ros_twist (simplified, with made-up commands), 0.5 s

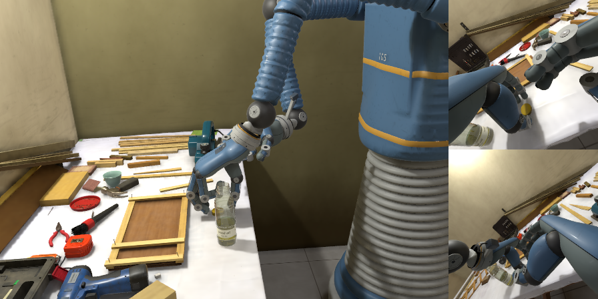R 673 172 156, 33 91 -23, 94 -34 1, 80, tips 27 22 198, 42 128 200, 11 128 199, -18 65 107. L 773 250 37, -1 0 -100, -100 6 1, 54, tips 27 -35 198, 42 -115 199, 11 -115 199, -18 -65 107. Camera 848 1406 632, -9 -94 -34, -99 11 -7

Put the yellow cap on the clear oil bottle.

right_twist: {linear: {x: 0.000, y: 0.000, z: 0.000}, angular: {x: 0.00, y: 0.00, z: 0.00}}
right_gripper: {position: 0.081}
right_thumb: {thumb_x: 0.000, thumb_y: 0.000, thumb_z: 0.000}
right_index: {index_x: 0.000, index_y: 0.000, index_z: 0.000}
right_middle: {middle_x: 0.000, middle_y: 0.000, middle_z: 0.000}
right_ring: {ring_x: 0.000, ring_y: 0.000, ring_z: 0.000}
left_twist: {linear: {x: 0.000, y: -0.001, z: -0.002}, angular: {x: 0.00, y: 0.00, z: 0.00}}
left_gripper: {position: 0.055}
left_thumb: {thumb_x: 0.000, thumb_y: 0.000, thumb_z: 0.000}
left_index: {index_x: 0.000, index_y: 0.000, index_z: 0.000}
left_middle: {middle_x: 0.000, middle_y: 0.000, middle_z: 0.000}
left_ring: {ring_x: 0.000, ring_y: 0.000, ring_z: 0.000}
